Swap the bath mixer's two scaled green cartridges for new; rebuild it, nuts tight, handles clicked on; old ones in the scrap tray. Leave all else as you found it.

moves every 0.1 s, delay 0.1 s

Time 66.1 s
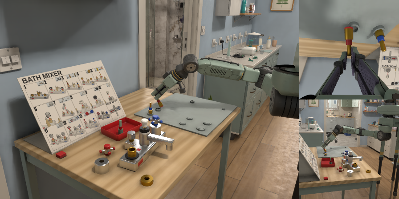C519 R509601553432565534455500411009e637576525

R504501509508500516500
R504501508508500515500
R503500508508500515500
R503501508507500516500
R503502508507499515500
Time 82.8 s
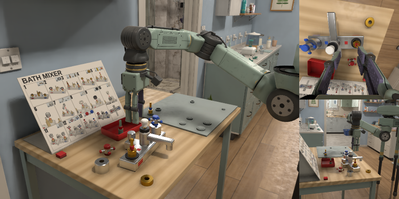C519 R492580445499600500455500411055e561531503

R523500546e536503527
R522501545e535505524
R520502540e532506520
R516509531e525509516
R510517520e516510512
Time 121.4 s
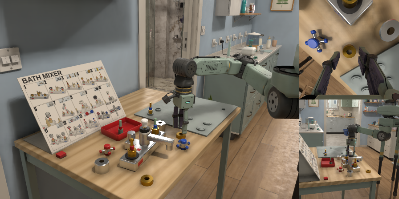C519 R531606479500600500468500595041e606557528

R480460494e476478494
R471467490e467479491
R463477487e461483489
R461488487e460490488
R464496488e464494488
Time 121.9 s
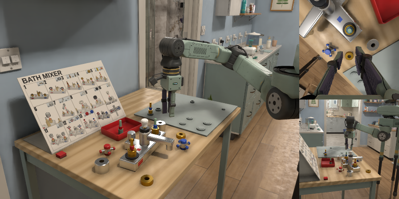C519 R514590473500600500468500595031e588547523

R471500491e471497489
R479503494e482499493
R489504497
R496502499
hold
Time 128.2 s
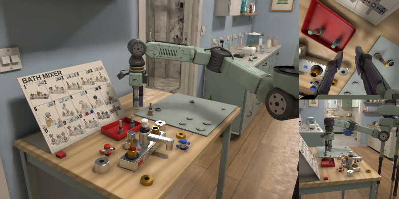C519 R488596510500600500517500598031e577549519

R522500543500511500500e524502510
R521500541500510499500e522502508
R518501535500508499500e517499505
R515502528500507500500
R510503519500505500500
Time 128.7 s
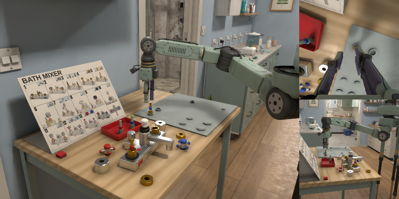C519 R499597531499600500535501594031e588550523

R505503511501503500500
hold
hold
hold
hold
R501508500
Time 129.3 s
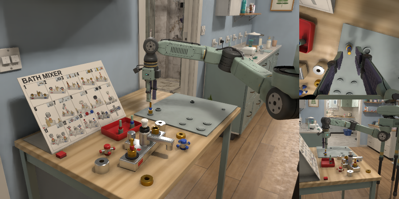C519 R500597533500600501537500593031e589551524

R502516500
R501522501
R500522501500500500489
R500518500e501505501
R500512500e501503501
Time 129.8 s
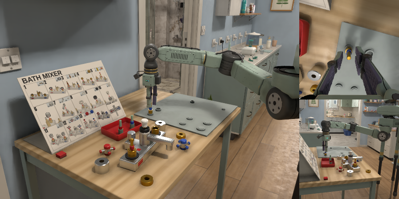C519 R500608533500600500537500593025e590556525

R500505500e501503501
Re500500500
hold
R500499500500500500480
R500499500
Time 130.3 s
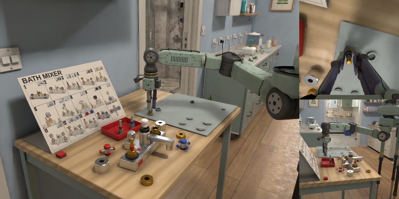C519 R500609533500600500537500593019e590556525

hold
hold
hold
hold
hold
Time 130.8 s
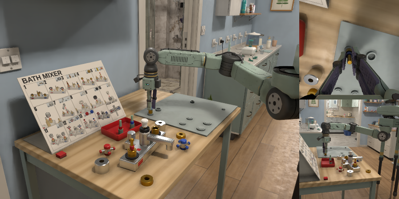C519 R500609533500600500537500593013e590556525

hold
R500488500500499500500
R500475497500497500500
R501468487500493500500
R502468475500489500500e500483497
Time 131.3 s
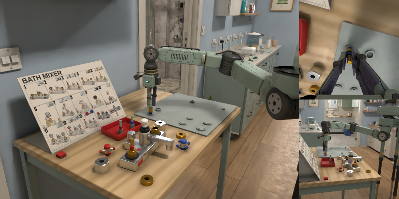C519 R500600531500600500532500595013e590552524

R503477463500486500500e501486498
R504487455499485499500e501494499
R503495450499485499500e499498499
R503499450499486500500e495497498
R503500449500485500500e494499498
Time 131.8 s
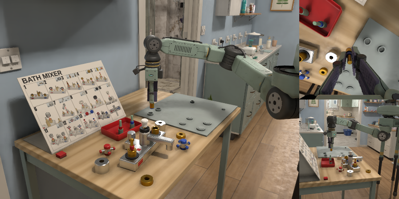C519 R502593509500600501507499600013e590548523

R504500449499485500500e490500497
R504500450499486499500e487499496
R503500450499486499500e485499495
R503500455499487500500e484499494
R503501461500488500500e486500495
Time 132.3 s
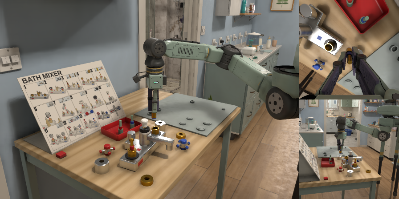C519 R504593481500600500480500598013e583547521

R502502471500491500500e489500496
R501503482499495500500
R500502492499498500500
hold
hold
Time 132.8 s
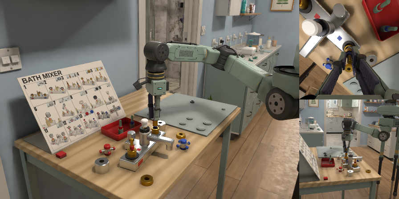C519 R505594470500600500468500595013e579548520

hold
R500504501
R500509501
R500514501
R500515500
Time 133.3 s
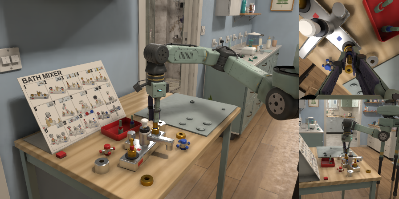C519 R505598470500600500468500595013e579550520

R500514500
R500510500
R500505501e501499500
hold
hold
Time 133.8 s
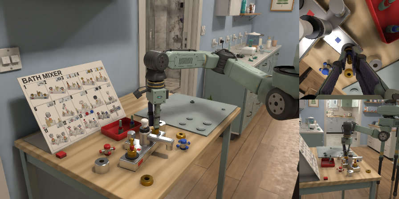C519 R505603470500600500468500595013e579551521

hold
R500501500500500500515
R500501500500500500512
hold
R500500500
hold
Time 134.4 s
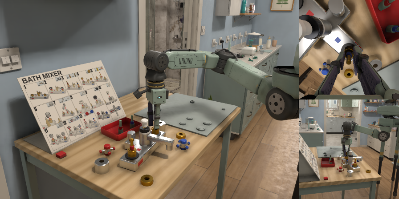C519 R505603471500600500468500595025e579552521

hold
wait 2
R500486500
R500473500
R504470502e504484498
R511473504500500500532
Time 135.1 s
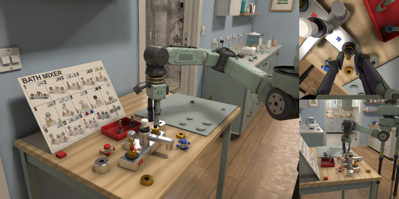C519 R505594471500600500468500595025e580547520

R527483509500501500500
R542496513500502500500e541501513
R547509516500502499500e547507514
R545520515500502499500e545514512
R533531511e537519510
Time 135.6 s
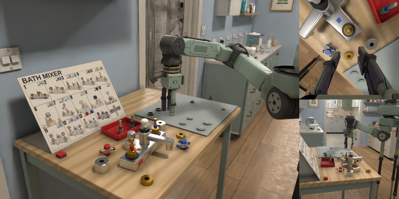C519 R524592477499600500471500596053e601549526

R521536507500502499500e524520507
R511531503e511517504
R504519501e504510502
R502509500e502504501
R500503500
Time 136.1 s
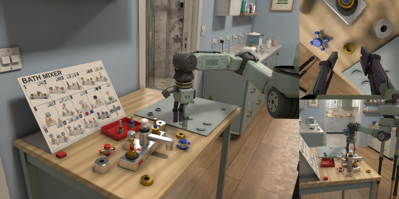C519 R532607479500600500473500596057e607556528

hold
hold
R500507500
R500515500
R500521500
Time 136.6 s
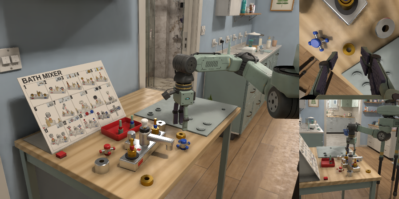C519 R532609479500600500473500596057e607558528

R500521500500500501487
R500517500e503507501
R500511500500500500500e500503500
R500505500e500500500
hold
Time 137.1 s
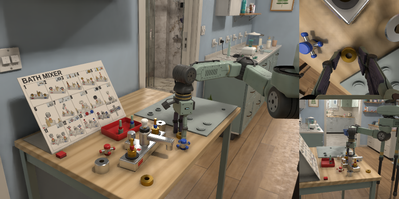C519 R532618480500600500473500596044e608562528

hold
R500500500500500500460
R500500500500500500460
R500500500500500500460
R500500500500500500460
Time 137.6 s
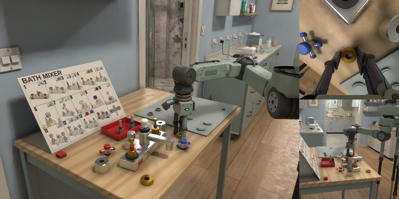C519 R532618480500600500473500596037e608562528

hold
hold
hold
hold
R500489500
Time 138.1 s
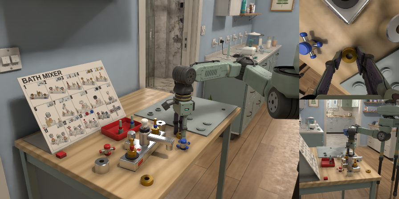C519 R532617479500600500473500596037e608562528

R499476499
R496465498500499500500
R491459497e488478496
R483459495500498500500e480475494
R475462492e471477492
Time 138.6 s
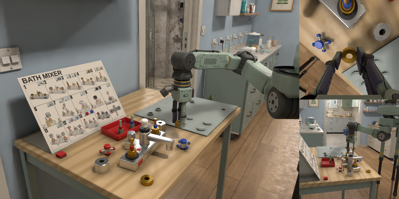C519 R526597478500600500471500596037e602552527

R468473489500499500500e464483490
R461481487500499500500e460486488
R463491487500498500500e463492488
R468497489e469496489
R477502492
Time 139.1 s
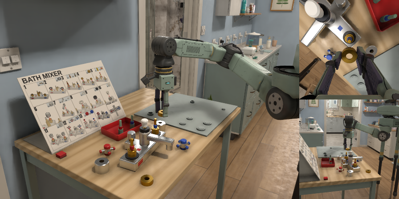C519 R509590472501600500469500595037e582546520

R486504495
R493502498
R498501500
hold
R500500500
R500501500
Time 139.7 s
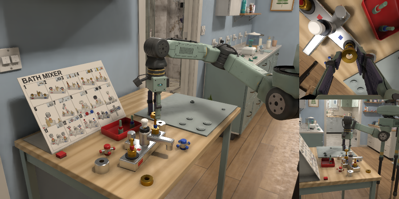C519 R505591470500600500469500595037e579546519

R500505501
R500510501
R500516500
R500520500e501507502
R500519500
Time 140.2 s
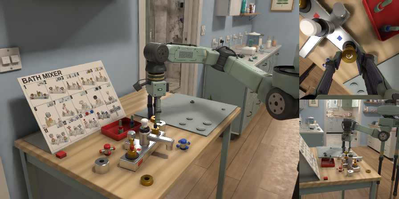C519 R505598470500600500469500595037e579549520

R500516500
R500513500
R500510500
R500505500
hold
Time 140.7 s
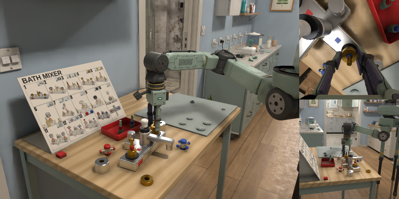C519 R505604470500600500469500595037e579553521

hold
R499501501500522500500e502495500
R499501501500544500500
R499501501500552500500e502488498
R499501501500552500500
R499501501500552500500e503487498
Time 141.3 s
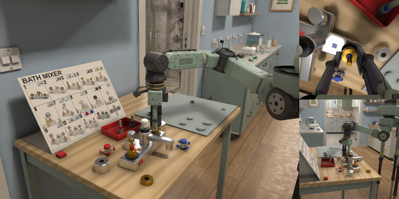C519 R505604470500600500539500592037e580548520

R499501501500553500500
R499501501500554500500e503485497
R499501501500553500500
R499501501500553500500e503484496
R499501501500553500500e501493498
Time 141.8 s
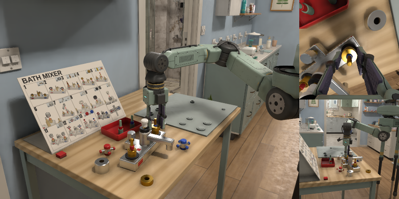C519 R505604470500600500598500517037e581540518

R499501501501553500500e500502501
R499501501500552500500
R499501501500552500500e500498499
R499501501500553500500e500500500
R499501501500554500500
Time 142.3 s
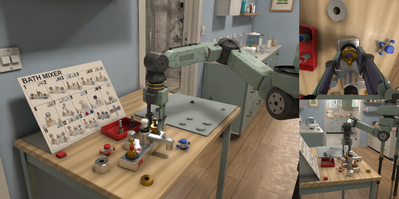C519 R505604470500600500575500434037e582540518

R499501501500553500500e499504501
R499501501500553500500
R499501501500552500500
R500501501500552500500e500501500
R500501501500552500500
